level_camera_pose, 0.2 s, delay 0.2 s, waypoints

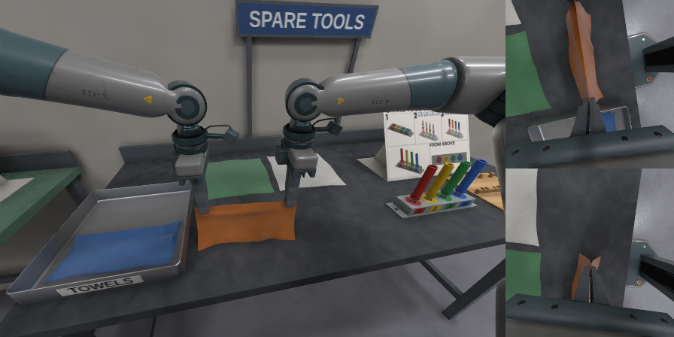R 98 336 379, 0 100 0, 9 0 -100, 4. L -125 337 357, 0 100 0, 10 0 -99, 4. Base. Head -11 32. Camera 449, 0 53 85, 100 0 0
R525584345500600500509500400004 L469584339500600500510500401004 B500500500 E500500

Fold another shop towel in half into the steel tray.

R525572345500600500510500400005 L469572339500600500510500401005 B500501500 E496499
